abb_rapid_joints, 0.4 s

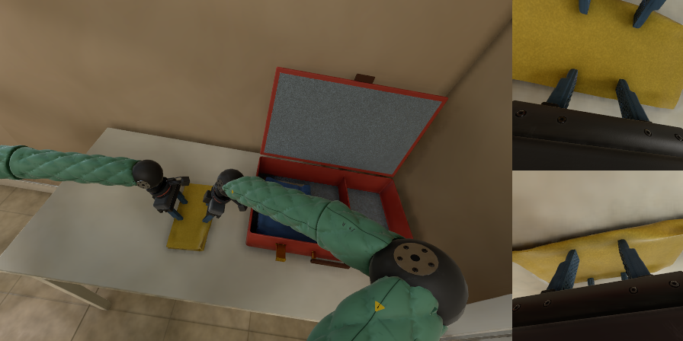R joints 105 36 -127 103 -63 45 -56, 744 -94 28, -10 36 -93, -97 -25 0, 58. L joints 74 37 -87 110 76 -66 -3, 720 -2 27, 10 -36 -93, -97 -25 0, 57. Torso joints 606. Base. Camera 357 -304 799, 64 10 -76, 30 -95 12
T_ROB_R: MoveAbsJ [105.2,35.9,-127.1,103.4,-63.0,45.4,-55.6], vmax, fine, tool0;
T_ROB_R: g_MoveTo 58.2;
T_ROB_L: MoveAbsJ [73.8,37.1,-86.6,109.9,76.1,-66.1,-3.1], vmax, fine, tool0;
T_ROB_L: g_MoveTo 57.5;
Set_torso [605.6];
Set_base [0.0,0.0,0.0];

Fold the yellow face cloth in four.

T_ROB_R: MoveAbsJ [104.8,35.7,-127.1,103.3,-63.2,45.1,-55.4], vmax, fine, tool0;
T_ROB_L: MoveAbsJ [73.5,36.8,-86.8,109.6,75.8,-65.9,-3.1], vmax, fine, tool0;
